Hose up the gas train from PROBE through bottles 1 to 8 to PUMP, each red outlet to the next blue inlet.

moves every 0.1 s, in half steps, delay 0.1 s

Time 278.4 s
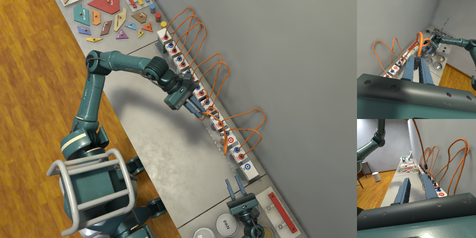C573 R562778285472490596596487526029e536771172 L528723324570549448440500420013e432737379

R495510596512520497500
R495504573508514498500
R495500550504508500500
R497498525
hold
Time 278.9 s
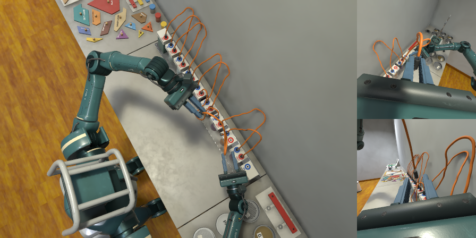C573 R560779303482484597598484515029e540778182 L528723324570549448440500420013e432737379

hold
R500500500
R499502505
R492508526
R487514548498500501500e514506538
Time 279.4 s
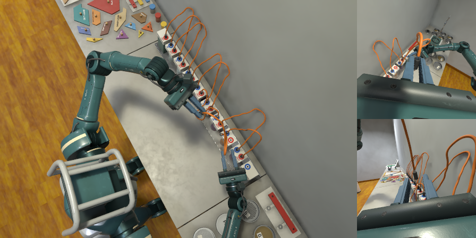C573 R559780307482484597598484515029e541778184 L528723324570549448440500420013e432737379

R483512557
R486504555499500503500
R489500548
R493498539
R494496529
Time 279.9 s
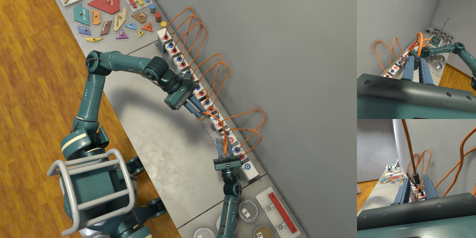C573 R556781319483485597598486515029e544781195 L528723324570549448440500420013e432737379

R495496519
R498498513
R500500507
hold
hold
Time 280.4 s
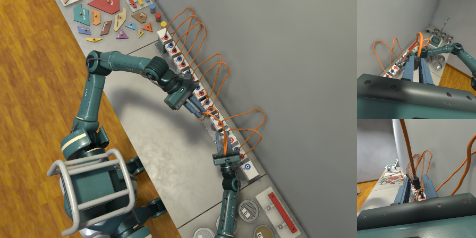C573 R556781323483485597598486515029e545781198 L528723324570549448440500420013e432737379

R500500500500500500470
hold
hold
hold
hold
hold
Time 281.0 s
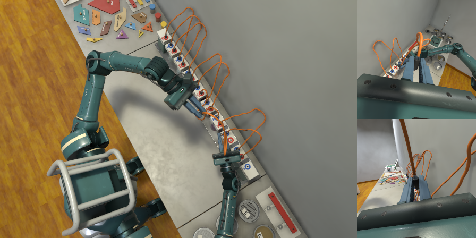C573 R556781323483485597598486515012e545781198 L528723324570549448440500420013e432737379

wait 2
R504502495495504499500 L504508500496500493500
R510506489490508499500 L510520501491500485500
R515512482484512500500 L516536504484498477500
R517516478478518502500 L523548503481498469500
R522520470473522502500 L525558503480498463500
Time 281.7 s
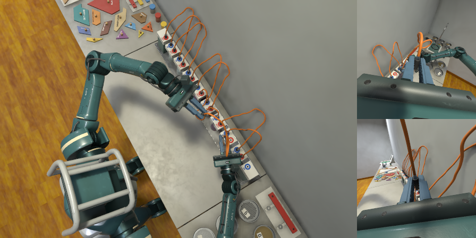C573 R559784318494499600599488505012e544776193 L532732325578527444441503419013e428747384

R523522465472526503500 L527568502479496461500
R523524461473530505500 L529576501480494459500
R523524456473532505500 L531582500482494459500
R524526451475534508500 L535590500484490463500
R526530447478538511500e486488469 L538598498488486468500e527552498
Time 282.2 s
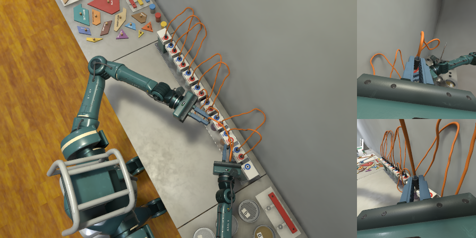C573 R566790306524524594597492477012e541764183 L541755325585488448449509414013e427767388

R529532443485542509500e487524466 L540604492491480477500e540540490
R531532444492544507500e489538469 L546610495493472488500
R536528451500542504500e491542477 L549602496495464499500
R539526460507536500500e494542490 L549592496496456509500
R544526469514532496500e495550496 L555588497495448519500
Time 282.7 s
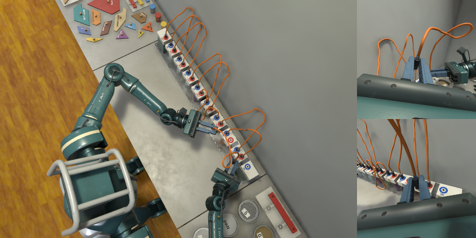C573 R575798292556527578582496443012e538773176 L553784323596483479480506402013e443774384

R551526476517530494500 L558588500494444525500
R559532485518526491500 L562590502493442527500
R560534494519522489500 L565588503491444528500
R556540504514514489500 L562582502489456525500
R548542511511508491500 L556570504491470520500
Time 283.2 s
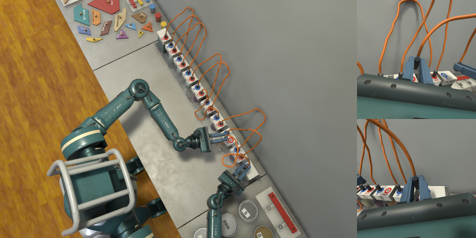C573 R591808290572510569569500428012e538789180 L570808323596507526526501404013e469781365

R534534514 L546550507493484511500
R522526513502500496500 L534534505494496506500
R511514507 L515516502
R502506503
L500498500500500500500
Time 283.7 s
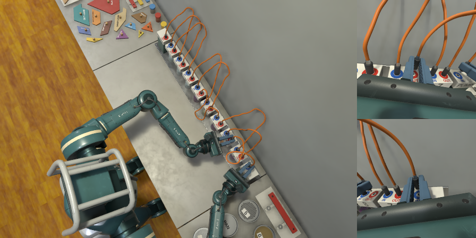C573 R596813293573506568569500427012e538795184 L576815324595512530530500405013e474785359

hold
R500500500
R499502498 L500504500
R496506498 L501510502
R497510499 L501514502
R500514500 L500514500
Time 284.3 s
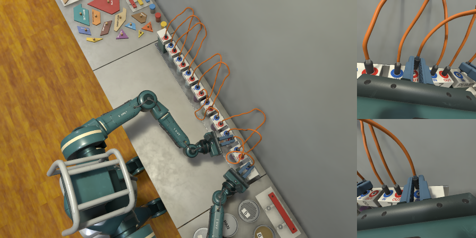C573 R595814292573507568569500427012e537795184 L576816325595512530530500405013e474786359

R500516500 L498516501
R500518500 L498518501
R499520498 L500522500500500500500
R499526498 L500526500
R500534500 L501534502
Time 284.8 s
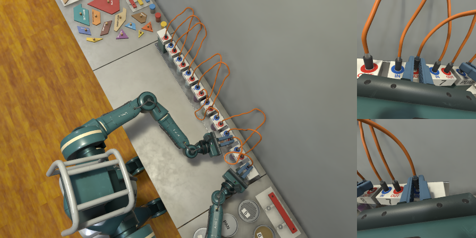C573 R595816293573505568569499427012e537798185 L576819325595510530530500405013e473789358

R500538500 L501538502
R500542500 L503542501
R499538498 L501538502
hold
R500536500 L501536502
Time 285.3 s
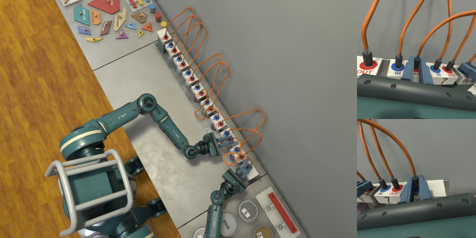C573 R595818293573503568568499427012e536800186 L576820325595507530530500405013e474790357

R500526500 L501526502
R500512500e507484496 L501514502e500488504
R500504500 L501504502
R499496498 L501496502
R499494498 L500494500
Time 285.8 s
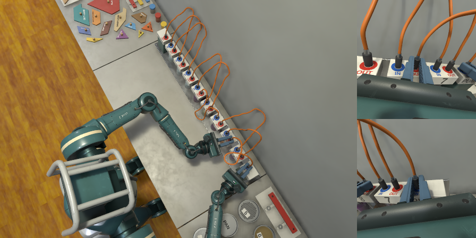C573 R595818293573506568569500427012e537798185 L576820325595512530530500405013e474788358

hold
hold
hold
R499508498 L500508500
R499518498 L500518500
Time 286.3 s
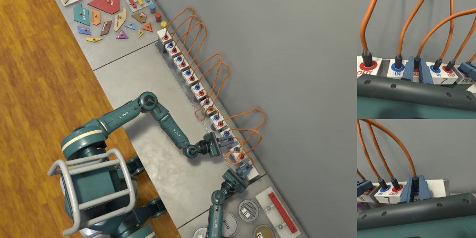C573 R595818293573505569569500427012e537798185 L576820325595511530530500405013e474788358

R499510498 L500512500
R499502498499500503511 L500502500499500503511
R499500498 L500500500
R499498498498500501500
R500498500
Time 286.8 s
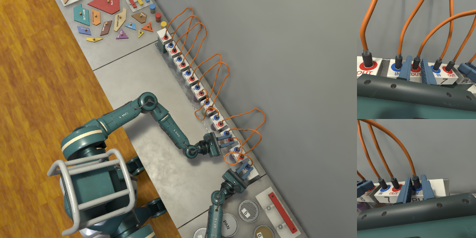C573 R595818292573506568569500427023e537798185 L576820325595511530530500405024e474788358

R497500499 L497500499
R488500488498498501500 L484498496
R475498473500496500500 L466494490500498500500
R457492456501496497500 L441488484499496498500
R442486439502498496500 L419482481499494498500e481496523
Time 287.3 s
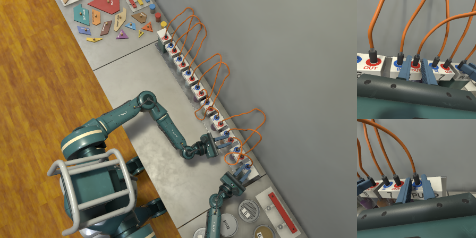C573 R588817285571505570570499429023e534796178 L566818322594511532532499405024e471788361

R433476424505506490500 L403474482501496497500e477492528
R431470416509512483505 L395466484501498495505e474492530
R439462415513518478500 L396460490504500491500e472492531
R452456421515522475500 L407458497505502490500e471492529
R471462440516522476500 L434464503505502490500e477490523
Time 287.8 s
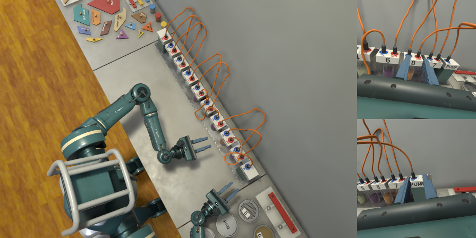C573 R572808264579488560560496420028e524792161 L541809319595505532532499405029e464786369

R489470462514518480500 L462474507504502491500
R499484482507510489500 L483488506
R500496496 L494496501501500497500
R500500500502500499500
hold
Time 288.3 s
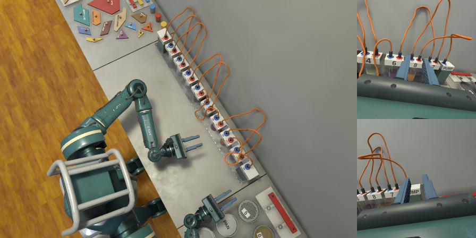C573 R571804259582477553553496416028e523793160 L535805320595500531531500405029e461785372

hold
L491506517500500500496
L482510536
L470516562501500497500
L461520582
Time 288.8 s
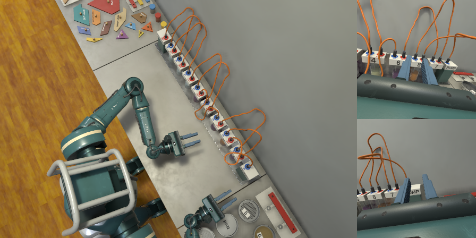C573 R571804259582477553553496416028e523793160 L530808330595499531531500405025e454784377

L454526598e398482555
L453530608e389474548
L456530613503500501500
L459530618
L472530620500502500500e389492513
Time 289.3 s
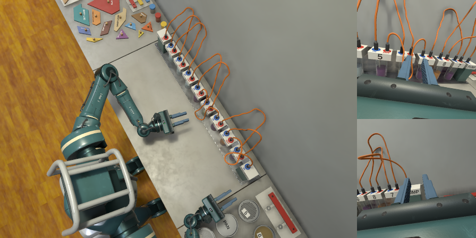C573 R571804259582477553553496416028e523793160 L518816360595499531531500405025e422779389

L491528617e414498505
L528520597
L558512570499500503500
L564504541
L549500519500502500500
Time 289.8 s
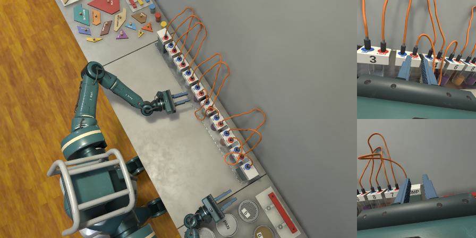C573 R571804259582477553553496416028e523793160 L527820380595500530530500405025e416779389

L526498505
L509500499
hold
hold
L515500505
L531500512
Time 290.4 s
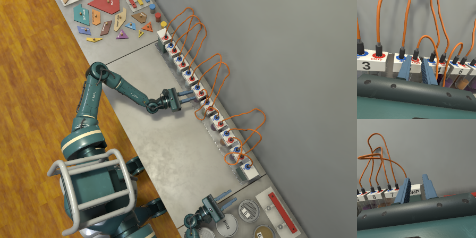C573 R571804259582477553553496416028e523793160 L531820381596500529529500404025e420780389

L538500512
L537500511e535496495
L533500508
L525500506
L515500505
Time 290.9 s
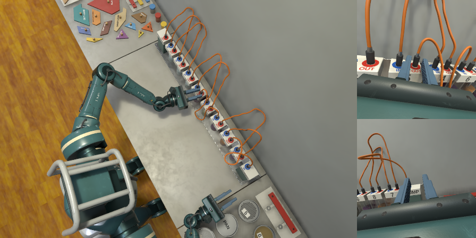C573 R571804259582477553553496415028e523793160 L540820385596499529529500404025e428779388

L508500502
hold
hold
L500500500500498500476
hold
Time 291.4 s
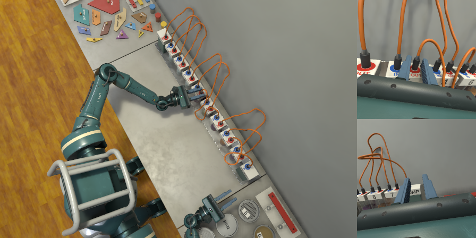C573 R571804259582477553553496416028e523793160 L542820385595499530530500404020e429780388

L500500500
L500500500500502500500
hold
hold
L500508500
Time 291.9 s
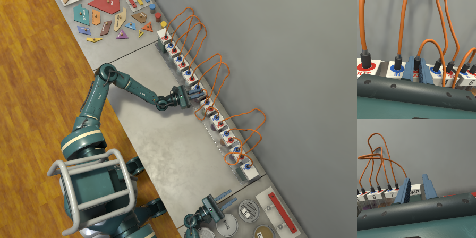C573 R571804259582477553553496416028e523793160 L542820385596499529529500404013e429780388

L500516500
L500524500
L500530500
L500532500
L500534500
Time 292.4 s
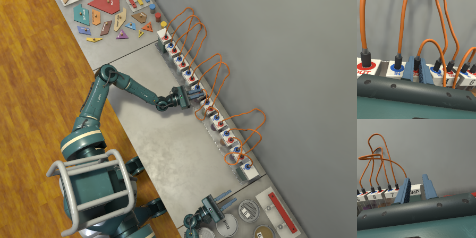C573 R570804259582476553553496416028e523793160 L542820385595496529530500404013e429781387

L500528500
L500520500
L500512500
L500508500
L500506500
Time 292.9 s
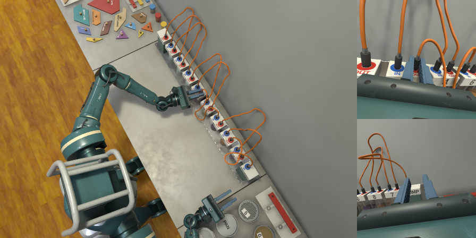C573 R571804259582477553553496416028e523794160 L542820385596498529529500404013e429781387

hold
hold
L500500500500500500500
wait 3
L500500500500500500510
hold
hold
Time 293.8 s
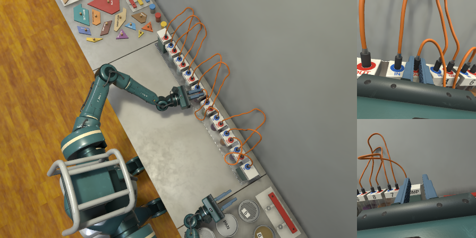C573 R571804259582477553553496416028e523793160 L542820385596498529529500404020e429781387

hold
hold
L500500500498500501500
L495500499
L482498494498498501500
L465498488
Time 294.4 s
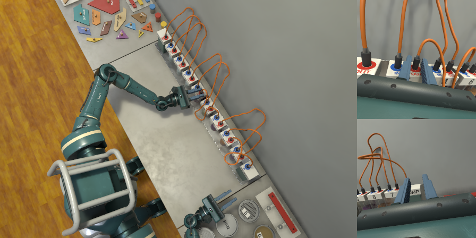C573 R571804259582477553553496416028e523793160 L539820384595500530530499405023e427780388

L445496482499496498500
L424494478
L409488473501496497500
L404480472501498495505e424490502
L413474476502500492500
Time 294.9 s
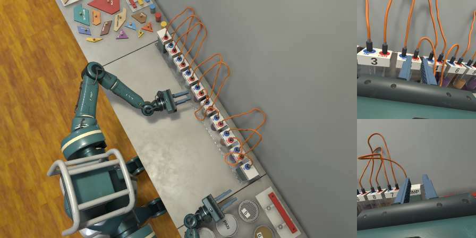C573 R571804259582477553553496416028e523794160 L516816377594497533533498406028e410779389

L431472483504502488500
L454476490504502488500
L474482495503502489500
L489490497
hold
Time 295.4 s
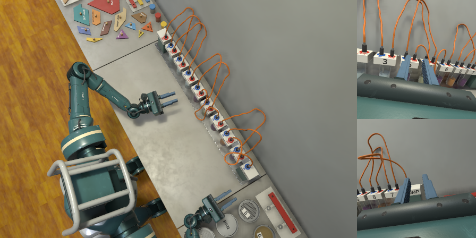C573 R571804259582477553553496416028e523794160 L507811375594488531531498405028e399778388

hold
hold
hold
hold
hold
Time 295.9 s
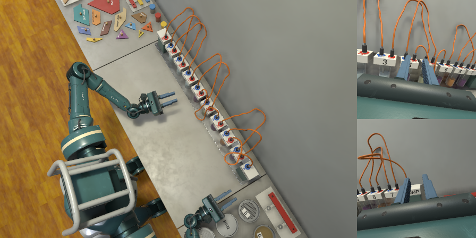C573 R571804259582477553553496416028e523794160 L507811375594488531531498405028e399778388

hold
hold
hold
hold
hold
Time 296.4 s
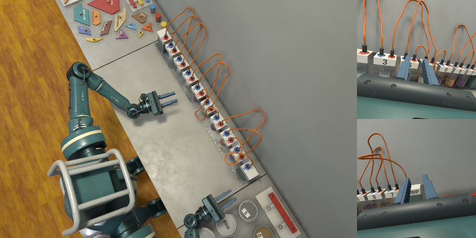C573 R571804259582477553553496416028e523794160 L507811375594488531531498405028e399778388

done
